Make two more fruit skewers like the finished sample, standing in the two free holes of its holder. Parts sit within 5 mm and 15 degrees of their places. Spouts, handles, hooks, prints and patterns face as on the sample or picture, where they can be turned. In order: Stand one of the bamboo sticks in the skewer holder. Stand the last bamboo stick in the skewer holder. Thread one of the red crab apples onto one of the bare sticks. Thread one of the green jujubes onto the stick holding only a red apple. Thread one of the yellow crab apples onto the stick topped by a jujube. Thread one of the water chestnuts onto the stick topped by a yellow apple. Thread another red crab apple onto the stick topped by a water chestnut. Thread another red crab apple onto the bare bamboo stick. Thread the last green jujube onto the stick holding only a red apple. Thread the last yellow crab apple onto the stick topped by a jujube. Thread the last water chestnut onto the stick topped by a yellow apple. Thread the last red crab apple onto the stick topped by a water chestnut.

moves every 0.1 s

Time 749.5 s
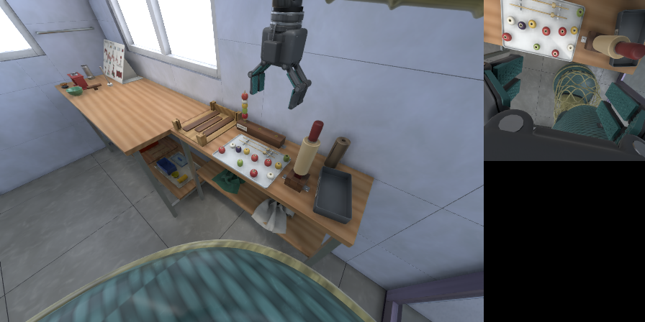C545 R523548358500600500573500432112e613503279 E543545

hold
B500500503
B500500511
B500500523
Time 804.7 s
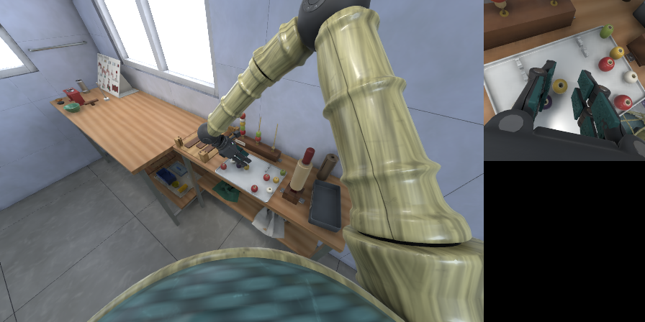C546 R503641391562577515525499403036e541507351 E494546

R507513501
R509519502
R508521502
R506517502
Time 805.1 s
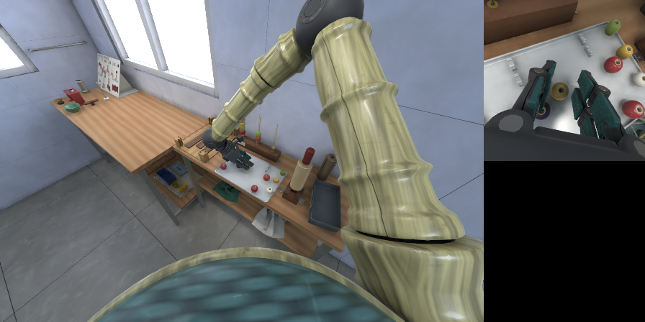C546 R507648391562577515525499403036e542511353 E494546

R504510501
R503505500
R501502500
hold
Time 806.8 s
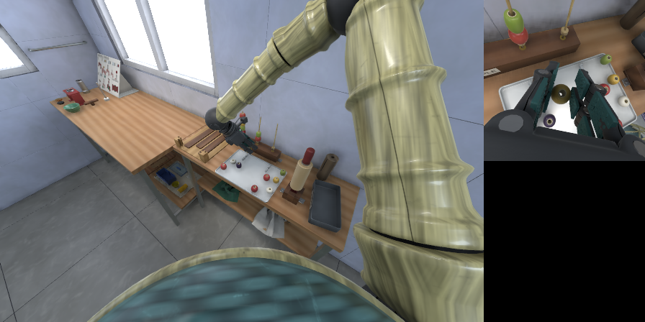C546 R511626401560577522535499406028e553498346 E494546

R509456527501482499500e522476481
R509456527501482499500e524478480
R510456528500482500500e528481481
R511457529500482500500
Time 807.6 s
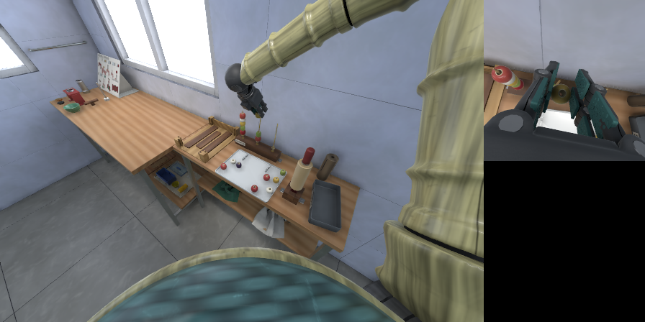C546 R522593426541577549578499437028e578486333 E494546

R511496517501493500500
R506498510
R502499504
hold
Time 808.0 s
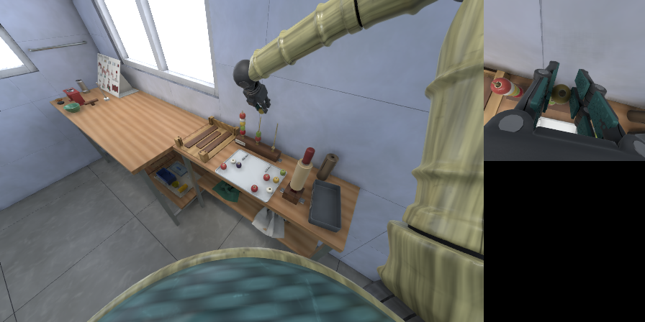C546 R525592431538576552581500442028e583488333 E494546

hold
R500502499500500500504
R499504498
R498507497
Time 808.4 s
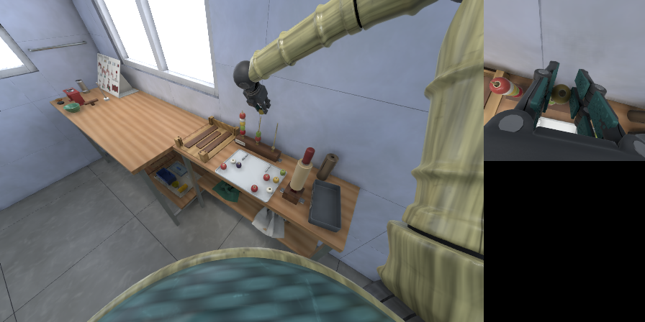C546 R525593431538576552581500442028e582488333 E494546

R497509497
R497510498
R498510499499499499500
R500508500
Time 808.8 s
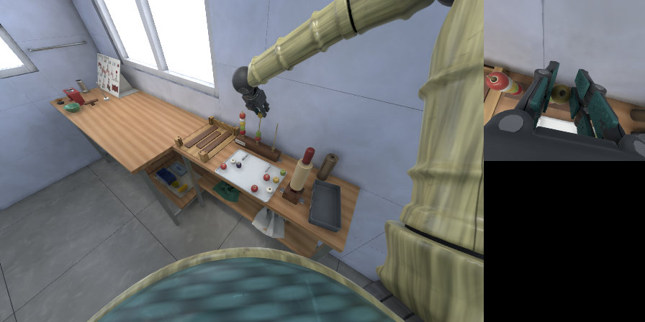C546 R524597430538576552582499442028e581489335 E494546

R500506500500500500500
hold
hold
hold
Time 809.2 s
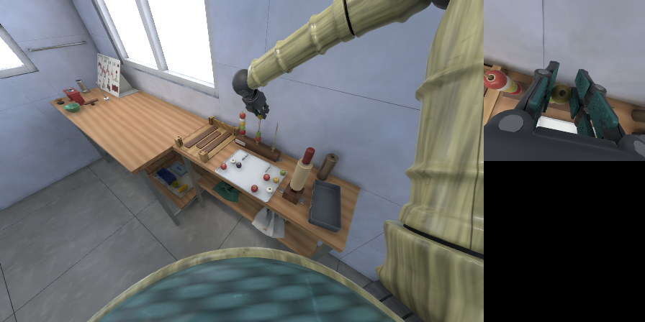C546 R524599430538576552582499442028e581490336 E494546

R500504500
R500510500
R500520501
R500527502
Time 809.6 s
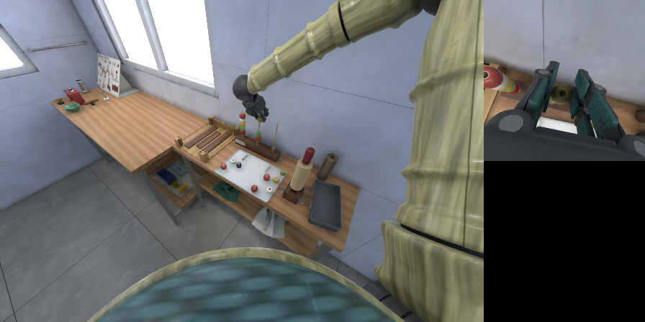C546 R524605430538576552582499442028e580492338 E494546

R499531502
R499531501
R500528501
R500524501
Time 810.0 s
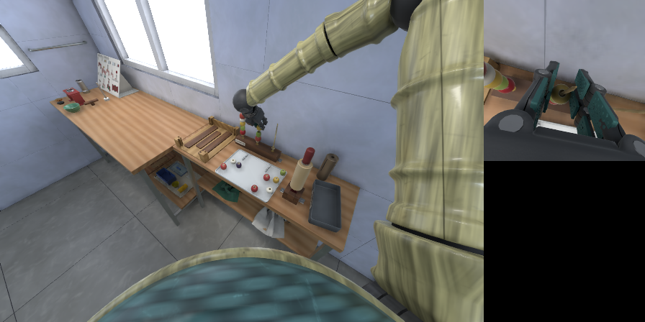C546 R524617431538576552582499442028e577497343 E494546

R499516501
R499509501
R499504500
hold
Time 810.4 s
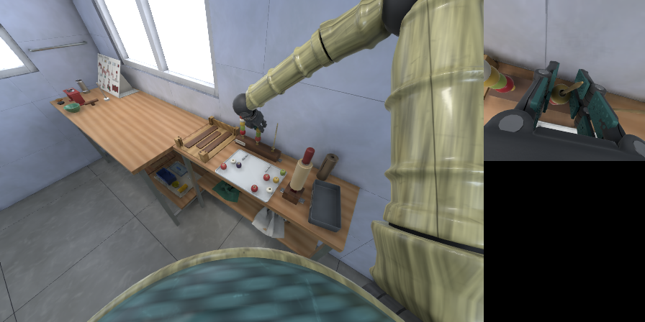C546 R524620431538576552582499442028e576499345 E494546

hold
R500504500499500500512
hold
R500502501500500500500
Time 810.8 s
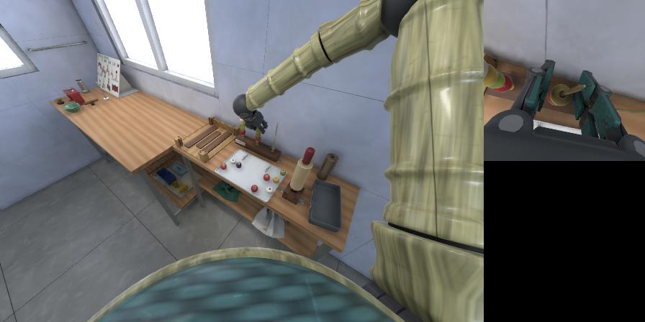C546 R524621431538577552582499442040e576500345 E494546

R501498500
R500498499
R498499497
R494501493
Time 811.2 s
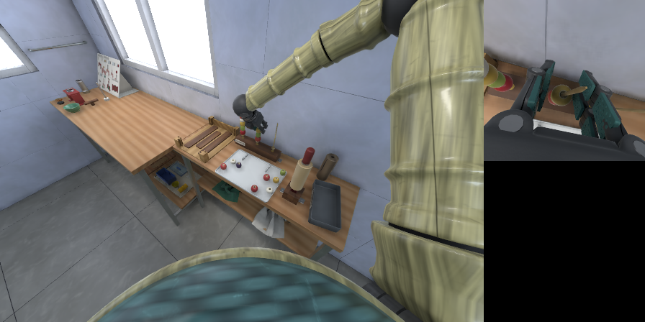C546 R523621430538577552582499442040e576500345 E494546

R490501486
R485501479
R480502474500499500500
R477505470500497500500
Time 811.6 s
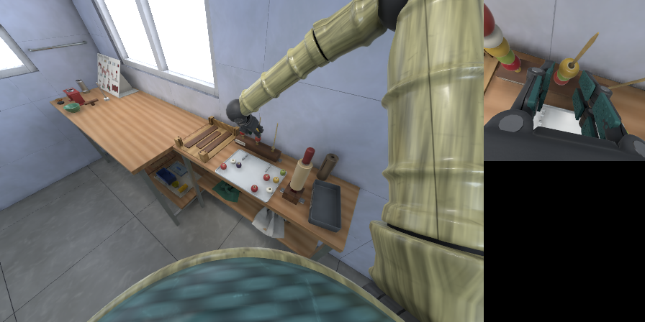C546 R516622421537576553582499443040e572497344 E494546

R474510471500493500500
R472514474500488500500
R471519477499484500500
R471522480499483500500
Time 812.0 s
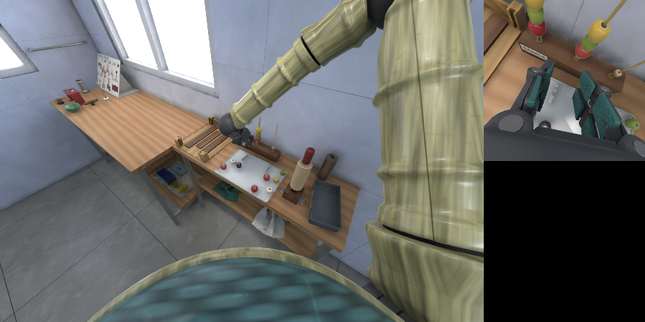C546 R504629409526577559592499461040e566497344 E494546

R472522481500482500500
R473520482500482500500
R476517484500482501500e499510507
R480515487500482501500e505510507
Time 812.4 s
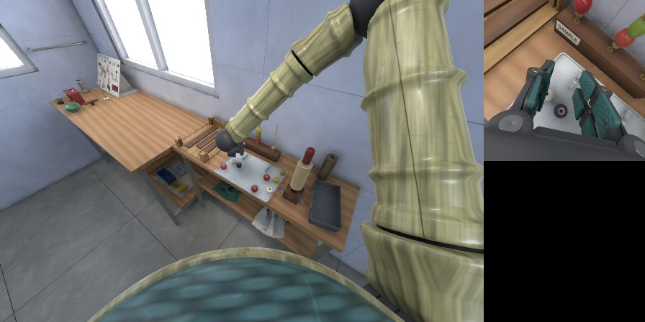C546 R493638402510576564599499486040e562500347 E494546

R485511490500483500500e508507505
R489508492500484500500e509505503
R493505495500488501500
R497503498499493501500
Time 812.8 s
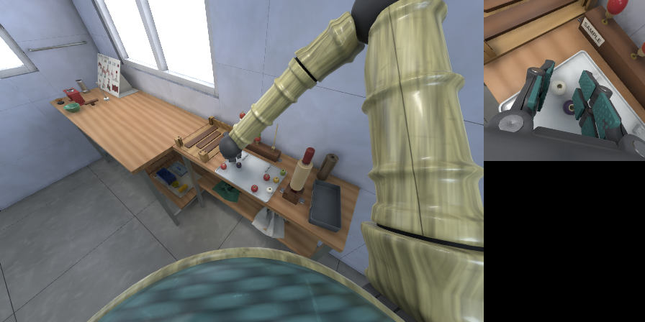C546 R489641399496576564600499507040e565503349 E494546

R499501500
R500499500
hold
hold
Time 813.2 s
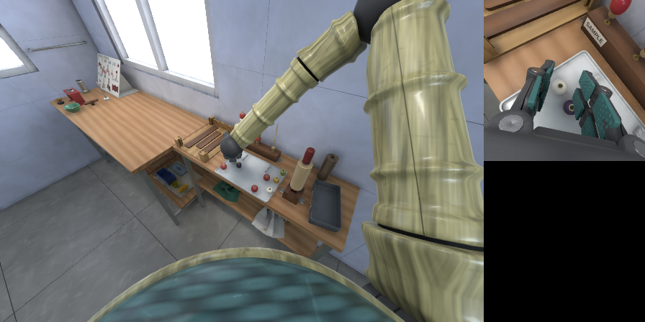C546 R489641399495577564600499508040e566503349 E494546

R500503502
R500507503
R500513506501500499500
R500518508
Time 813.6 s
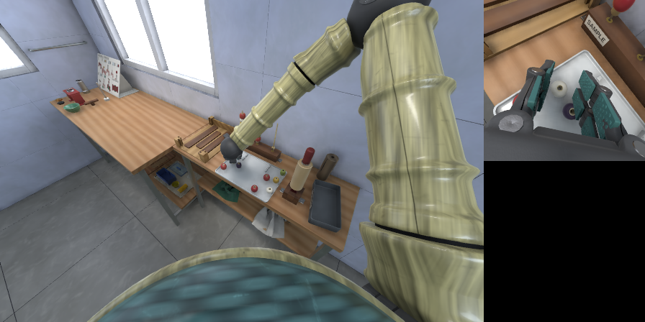C546 R489645401496576564600498508040e565505350 E494546

R499520508
R499517507
R500511504
R500505502
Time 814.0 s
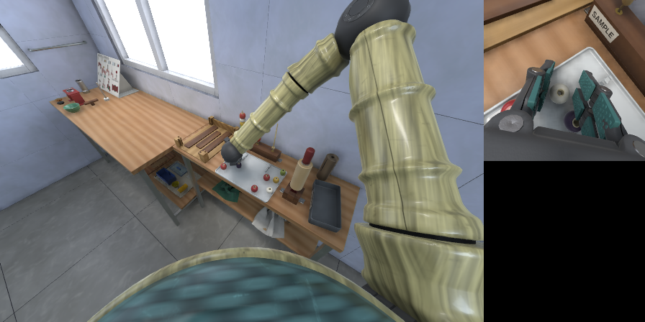C546 R489652404496576564600498508040e563511354 E494546

R499501501
hold
R499500499500500500485
hold
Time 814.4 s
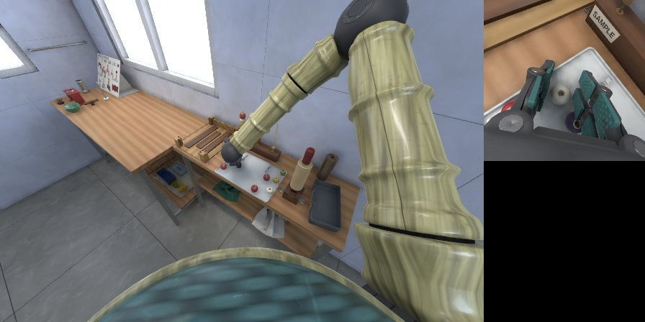C546 R488652404496576564600498508037e563512354 E494546

hold
hold
R500499500
R500493500e505497498
R501485501
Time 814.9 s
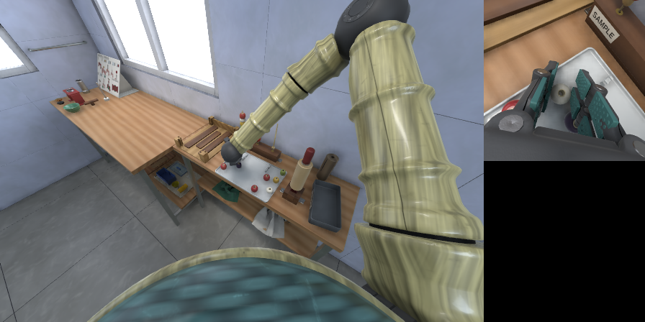C546 R488651404496576564600498508030e564511354 E494546

R503472502
R506461503500501500500
R514456508500504500500
R522456513500507500500e517469475
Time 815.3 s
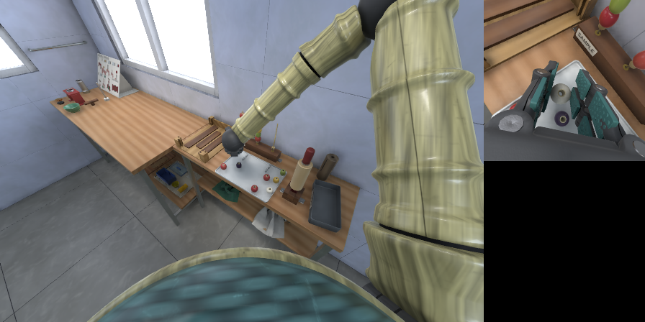C546 R492635406497576565600499506030e568499346 E494546

R526456516500512500500e515472476
R527456517500516500500e509473476
R526456516500518500500e505476478
R527456516500518499500e505479479
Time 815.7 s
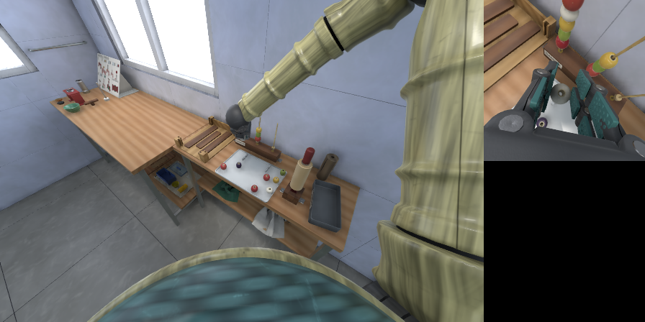C546 R502619412508576564599499488030e573488336 E494546

R529457516500518499500
R528458517500519500500
R528463521500519500500
R527471525500518499500
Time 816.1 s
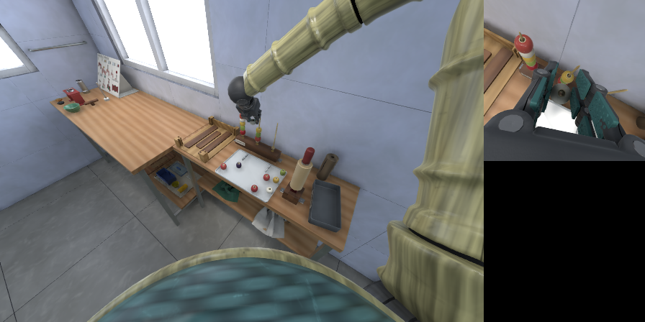C546 R516598421527577558591499458030e576482329 E494546

R524482525500516499500
R519490522501513499500
R513495516501507500500
R507498510
